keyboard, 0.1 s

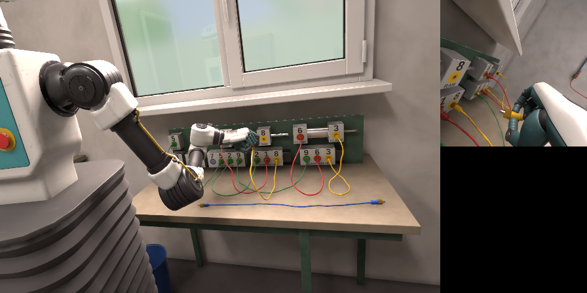R 91 322 943, 58 81 8, 81 -57 -9, 0, tips 17 35 105, 19 56 107, 7 45 63, -10 43 56, -22 41 51. Base. Camera 478, -4 29 96, 99 14 0

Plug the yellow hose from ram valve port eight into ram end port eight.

> d10 f4 w20 i2 e1 j1
